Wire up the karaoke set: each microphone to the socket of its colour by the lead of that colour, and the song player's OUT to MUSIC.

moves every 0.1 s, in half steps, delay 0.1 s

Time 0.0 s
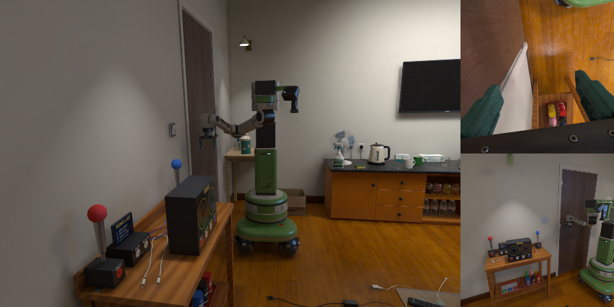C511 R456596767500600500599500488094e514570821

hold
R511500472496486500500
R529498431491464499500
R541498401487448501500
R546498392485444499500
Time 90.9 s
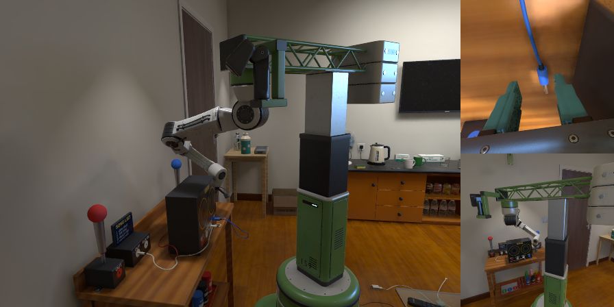C511 R462648588463593503492500400044e441538542

R500524500e503522492
R500514500
hold
hold
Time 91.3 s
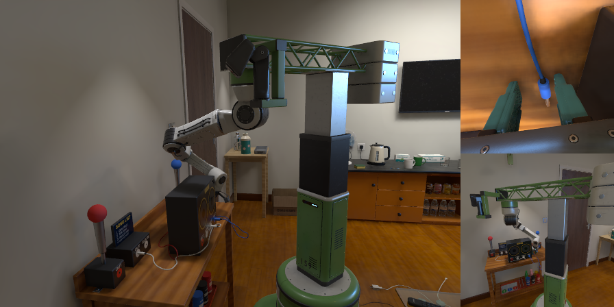C511 R462654588462593503492500400044e442544540

R502502499500500500460
R502502499500500500460
R502502499500500500460
R500502500500500500460
R500502500500500500467
hold
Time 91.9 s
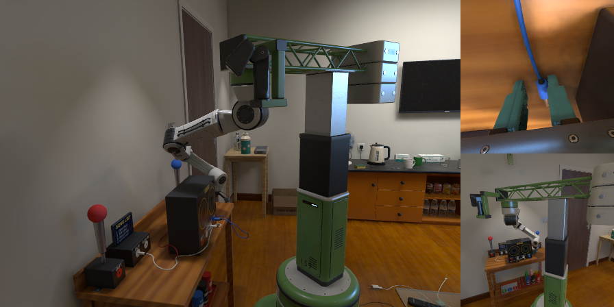C511 R462654588462593503492500400024e442544540

hold
hold
hold
hold
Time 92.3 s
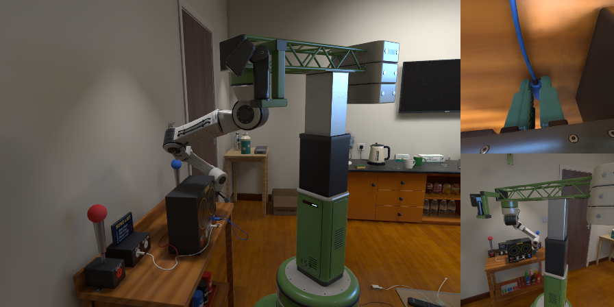C511 R462654588462593503492500400013e442544540

hold
R500480506
R501460515
R500452534e498468516
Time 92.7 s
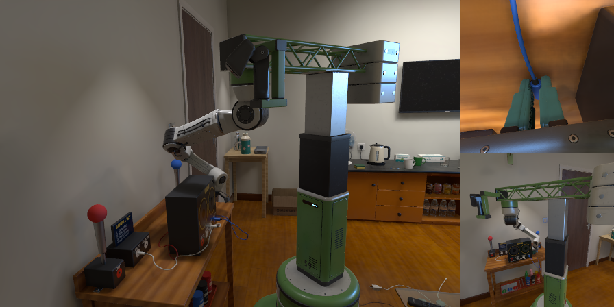C511 R462652588462593503492500400013e442543540

R499458548e506472528
R498466550500502500500e508478527
R490474542e505482518
R482480531500504500500
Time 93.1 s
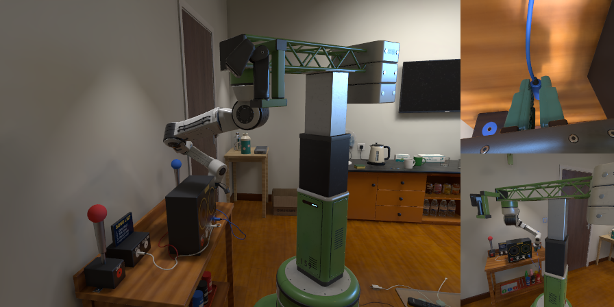C511 R462644596462593503491500400013e442538544

R472484522500506500500
R456490519500508500500
R444496522502510499500
R444498522501510502500e491488488
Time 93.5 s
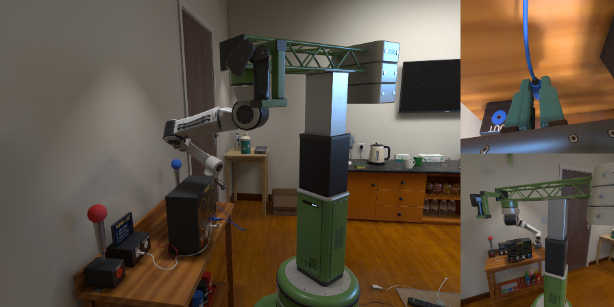C511 R456640602463593504487500401013e442535544

R453498518501508502500e497492497
R472498511e497492497
hold
hold
